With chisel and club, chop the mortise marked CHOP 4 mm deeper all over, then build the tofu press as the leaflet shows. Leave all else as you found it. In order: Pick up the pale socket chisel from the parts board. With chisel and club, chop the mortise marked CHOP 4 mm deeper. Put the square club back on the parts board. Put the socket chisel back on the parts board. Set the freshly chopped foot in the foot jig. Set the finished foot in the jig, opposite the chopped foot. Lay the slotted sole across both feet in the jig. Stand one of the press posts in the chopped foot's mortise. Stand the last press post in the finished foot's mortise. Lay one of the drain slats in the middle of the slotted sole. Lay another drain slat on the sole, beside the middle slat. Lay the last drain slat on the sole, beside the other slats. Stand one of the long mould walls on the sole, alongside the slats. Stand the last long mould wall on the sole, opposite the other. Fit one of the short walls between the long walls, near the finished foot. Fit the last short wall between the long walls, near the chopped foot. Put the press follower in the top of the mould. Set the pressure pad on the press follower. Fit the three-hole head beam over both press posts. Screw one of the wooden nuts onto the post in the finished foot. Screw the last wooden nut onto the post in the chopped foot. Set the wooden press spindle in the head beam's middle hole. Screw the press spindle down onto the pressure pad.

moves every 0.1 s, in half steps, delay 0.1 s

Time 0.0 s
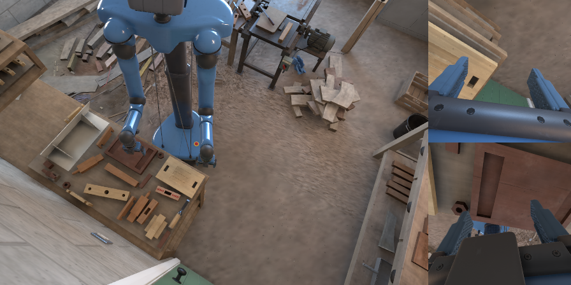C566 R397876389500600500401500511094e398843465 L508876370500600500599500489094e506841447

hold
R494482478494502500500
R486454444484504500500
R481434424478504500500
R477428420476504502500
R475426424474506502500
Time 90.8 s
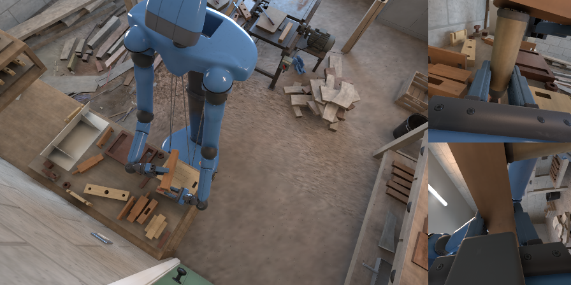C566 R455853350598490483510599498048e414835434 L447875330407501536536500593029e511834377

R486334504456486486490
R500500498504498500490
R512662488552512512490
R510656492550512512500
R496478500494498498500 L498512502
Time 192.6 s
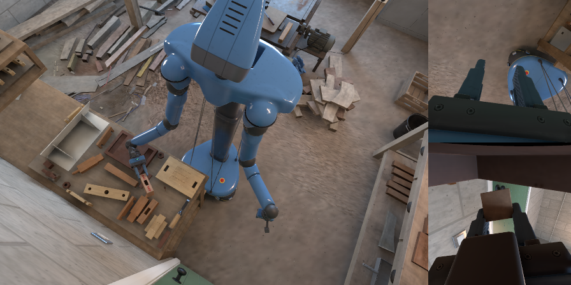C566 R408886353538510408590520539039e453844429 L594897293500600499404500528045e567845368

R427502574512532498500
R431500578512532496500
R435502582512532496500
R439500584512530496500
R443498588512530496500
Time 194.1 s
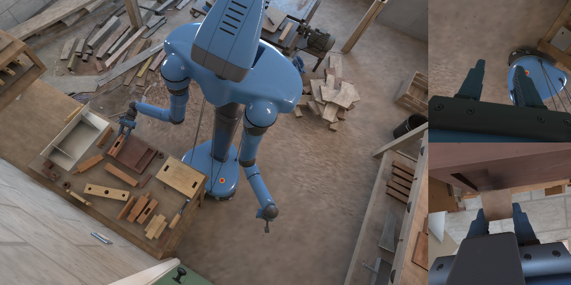C566 R366889422461547421590502457039e461845438 L594897293500600499404500528045e567845368

R486524532504512494500
hold
hold
hold
hold
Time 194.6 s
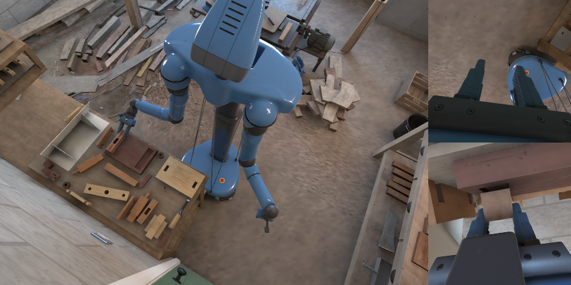C566 R364893428457551425587500450039e460845439 L594897293500600499404500528045e567845368

hold
R502498502506500510500
R504498502514500518500
R502502500510500514500
R502506498
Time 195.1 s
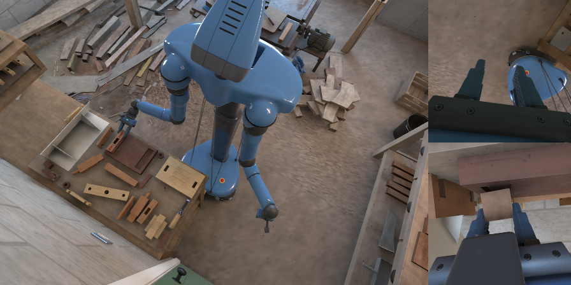C566 R364893428453552429586510450039e463845438 L594897293500600499404500528045e567845368

R500506498498500502500
R498502498
R498502498496500502500
R502504500
R504502500496500502500
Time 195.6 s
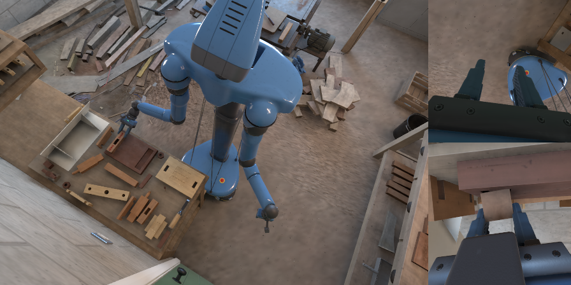C566 R364895427452550428586511450039e463845438 L594897293500600499404500528045e567845368

R502500500496500498500
R500500500494500490500
R498502502490500484500
R498504502492500488500
R500506502496500496500
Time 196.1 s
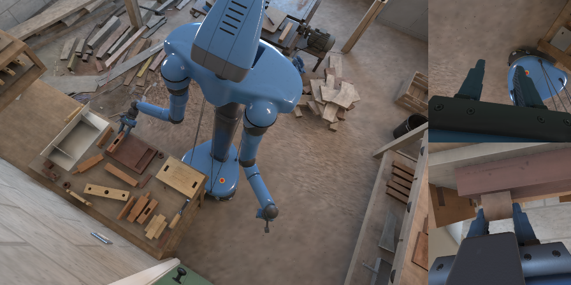C566 R364896428456550425586501450039e460845440 L594897293500600499404500528045e567845368

hold
R500498500
hold
hold
R500504500
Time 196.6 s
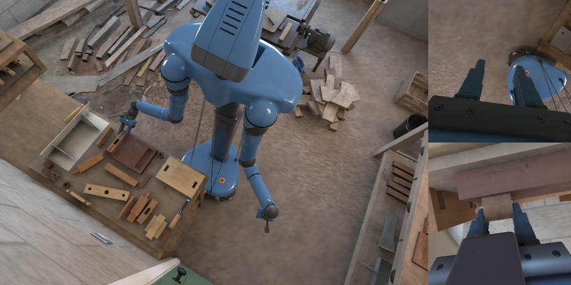C566 R364896428456550425586500450039e459845440 L594897293500600499404500528045e567845368

R500510500500500500516
hold
hold
hold
hold
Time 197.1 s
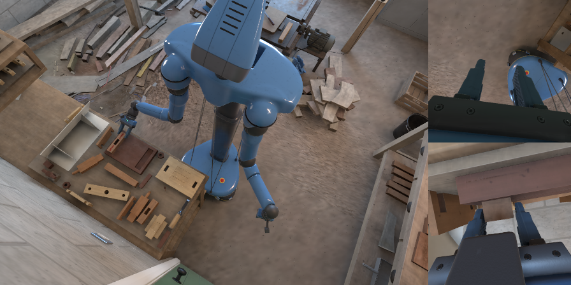C566 R364897428456550425586500450055e459845440 L594897293500600499404500528045e567845368

hold
hold
R500488500
R502474500
R502460500
R500454500
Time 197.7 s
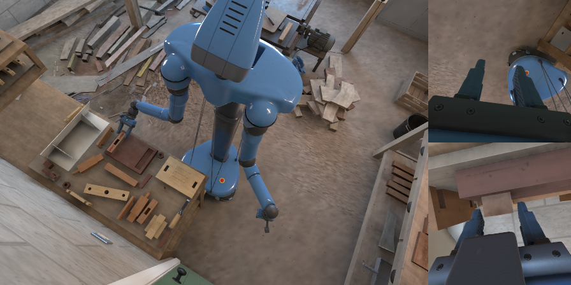C566 R364894428456550425586500450055e460845439 L594897293500600499404500528045e567845368

R500468500
hold
hold
hold
hold
hold
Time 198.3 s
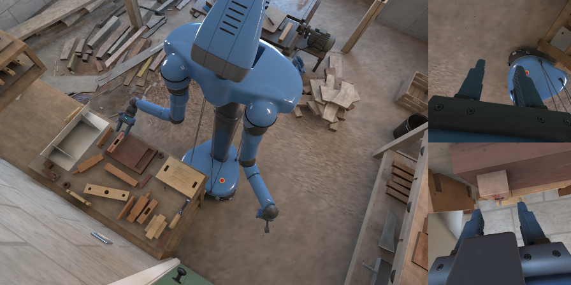C566 R364888428456550425586500450055e461845439 L594897293500600499404500528045e567845368

R476496470510494494492
R452492438520488490500
R443490426522490488500
R445494426520496488500
R445490426518498490500
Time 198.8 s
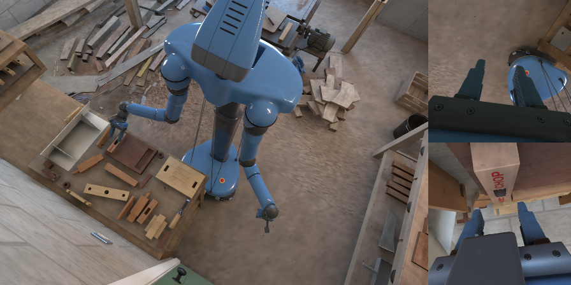C566 R354887415465562430589500455050e454844439 L594897293500600499404500528045e567845368

R449486424516498492500
R455482422514498496500
R459480420512498498500
R463480418510498498500
R469480422510498500500
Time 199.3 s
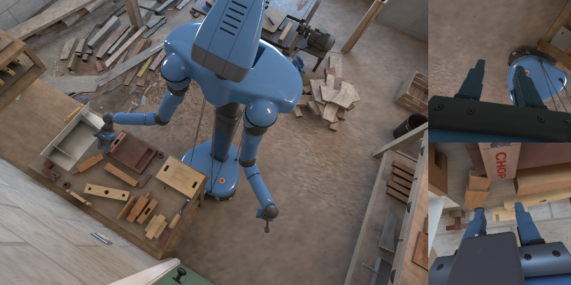C566 R341883393470573439590501457047e440840434 L594897293500600499404500528045e567845368

R482486452
R494494484
hold
hold
hold
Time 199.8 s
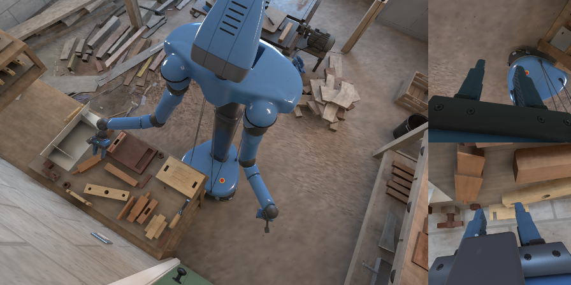C566 R337881385470575441591503458047e434838430 L594897293500600499404500528045e567845368

hold
B500501500
B500503500
B500505500
B500507500
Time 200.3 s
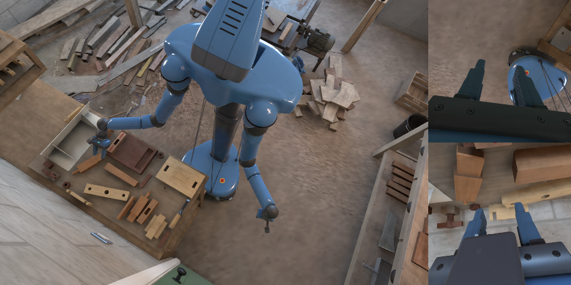C566 R338881384470575441591503458047e435838429 L595897292500600499404500528045e568845368

B500509500
B500509500
B500508500
B500506500
B500504500
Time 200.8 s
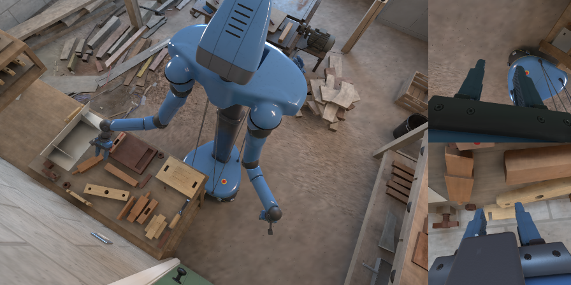C566 R342881382470575441591503458047e439838427 L599898290500600499404500528045e572845365

hold
hold
hold
hold
hold
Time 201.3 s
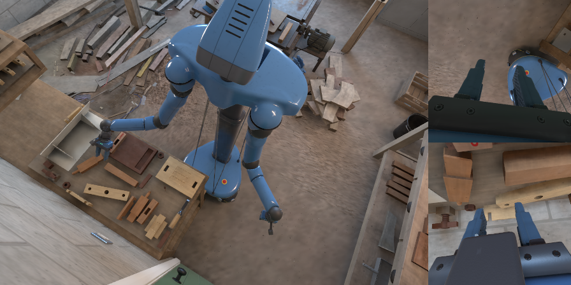C566 R342881382470575441591503458047e439838427 L599897290500600499404500528045e573845365

B500493500
B500488500
hold
hold
hold
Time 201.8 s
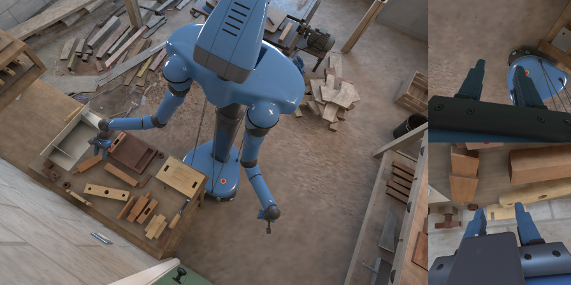C566 R339882384471575441591502458047e436838429 L596897292500600499404501528045e570845367

hold
hold
hold
hold
hold
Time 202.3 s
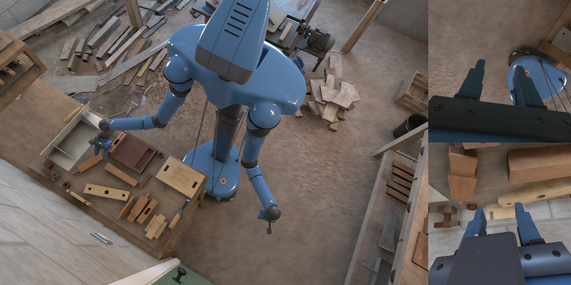C566 R340881383470575441591503458047e437838429 L597897291500600499404500528045e570845367

hold
hold
hold
hold
hold
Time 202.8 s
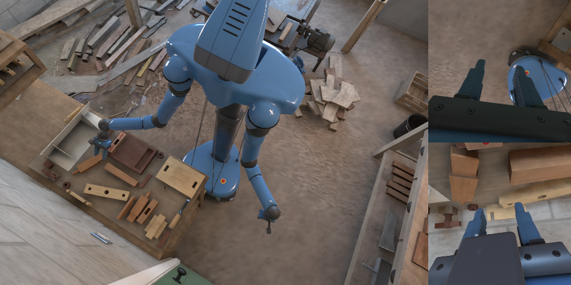C566 R340881383470575441591503458047e437838429 L597897291500600499404500528045e570845367

hold
hold
B500502500
B500508500
B499517500
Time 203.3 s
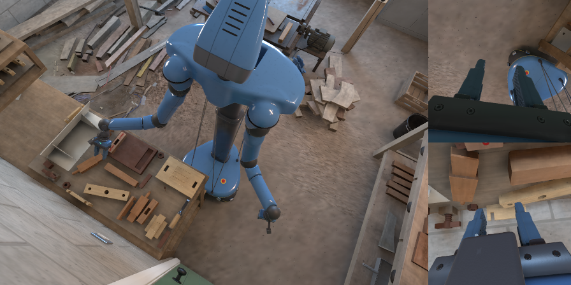C566 R340881383471575441591503458047e437838428 L597897291500600499404500528045e570845367

B499526500
B499533501
B499540501
B498546500
B498550500
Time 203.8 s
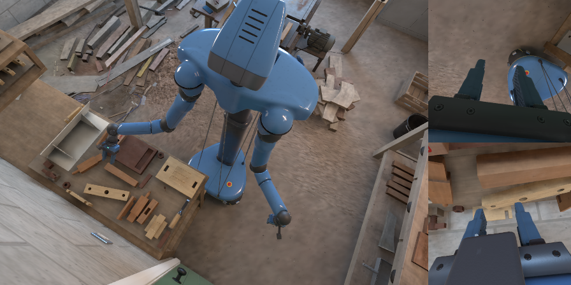C566 R356881375471575441591503458047e450838421 L613897283500600499404500528045e584845360

B498553501
B498556501
B498558500
B498557500
B498556501
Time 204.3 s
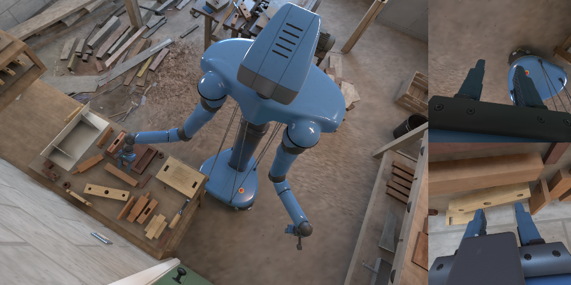C566 R383881360471575441591503458047e476838407 L640897269500600499404500528045e610845346

B498554501
B498550500
B498545500
B498539501
B499533501
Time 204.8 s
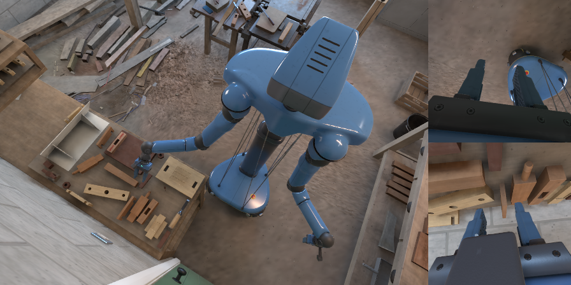C566 R409881346471575441591503458047e505838392 L667898255500600499404500528045e639845331

B499525500
B500517500
B500509500
hold
hold
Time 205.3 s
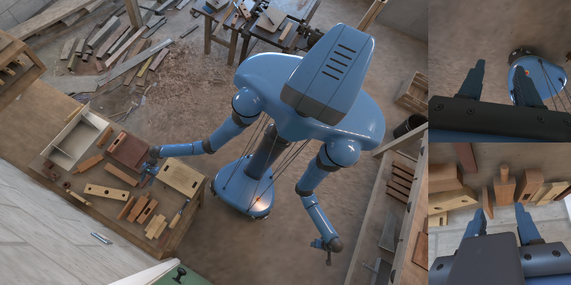C566 R416881341471575441591503458047e512838388 L674898251500600499404500528045e646845327

hold
hold
hold
hold
hold
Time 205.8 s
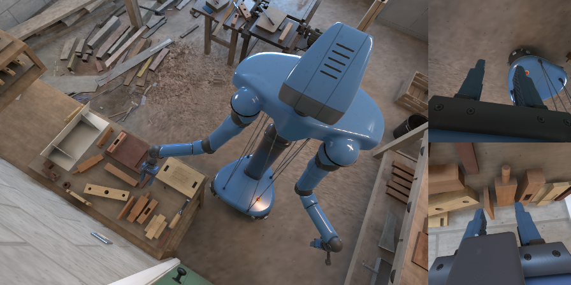C566 R416881342471575441591503458047e512838388 L674897251500600499404500528045e646845327

hold
R500502496
R502512468504506494500
R506524438510510488500
R509526424512510488500
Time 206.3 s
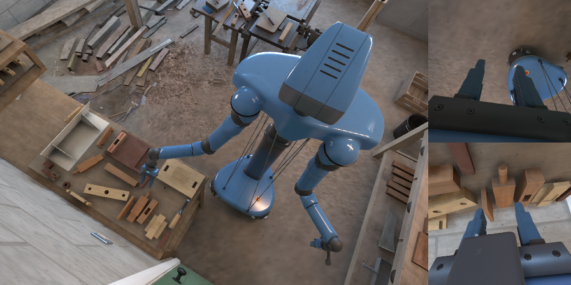C566 R416883337471577443590501456047e512838386 L673897252500600499404500528045e646845327

R511524422512512490500
R515522422512512492500
R517518424510512494500
R520514428508510496500
R520512434508508498500
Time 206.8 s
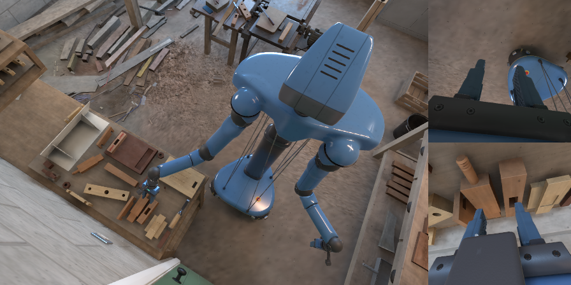C566 R421890314473586456584499446047e509834374 L673897251500600499404500528045e646845327

R512506460
R504502488502502500500
hold
hold
hold
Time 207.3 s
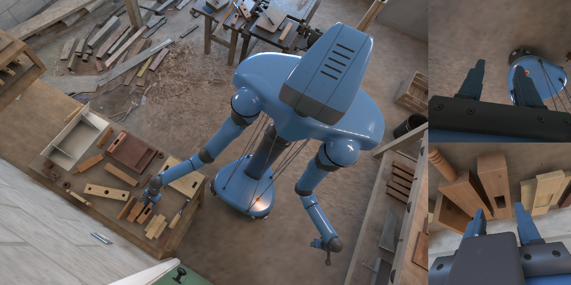C566 R422891309472587459583500444047e509834371 L673897251500600499404500528045e646845327

hold
R492520490
R486540482
R486542484
R492538492
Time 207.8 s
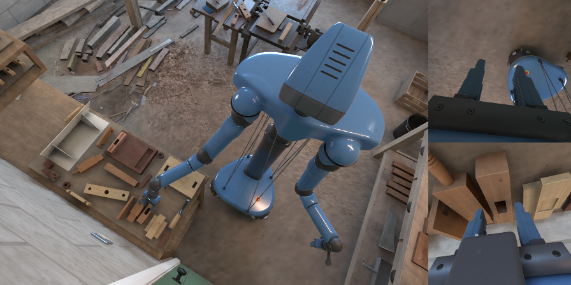C566 R420896306472587459583500444047e506832369 L674897251500600499404500528045e646845327

R498534496
R500526500
R500514500
hold
R500500500
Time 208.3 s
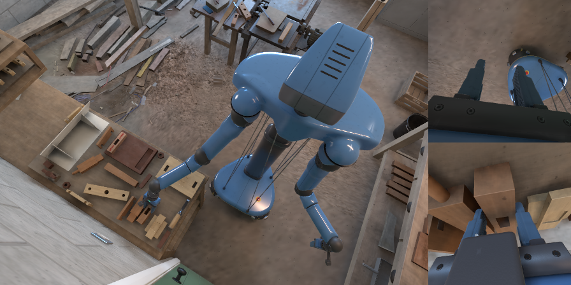C566 R419903305472587459583500444047e503829367 L674897251500600499404500528045e646845327

R500500500500500500460
R500500500500500500460
R500498500500500500460
R500500502500500500460
R500498502
R500488502
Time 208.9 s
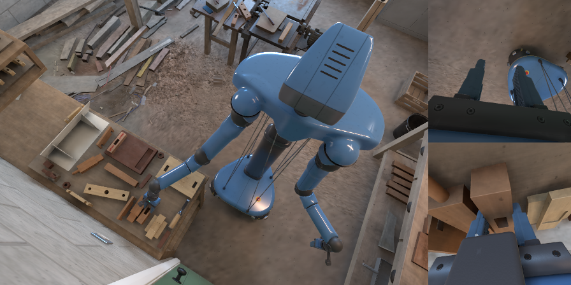C566 R419903305472587459583500444039e503829367 L674897251500600499404500528045e646845327

R500474500
R500454500
R502442500
R500458500
hold
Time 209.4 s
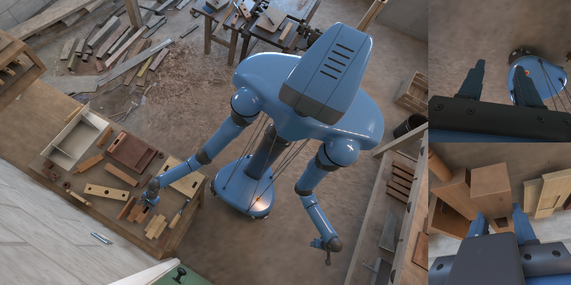C566 R420893306472587459583500444039e505831368 L673897251500600499404500528045e646845327

hold
hold
hold
R478462514500494502500
R454430532502488506500
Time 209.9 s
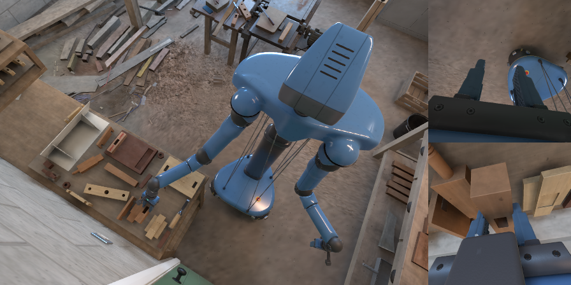C566 R419893306473587459583500444039e505831368 L673897251500600499404500528045e646845327

R442428552502490508500
R442448568502494506500
R443466580502498506500
R445478586502502508500
R449486592500504508500
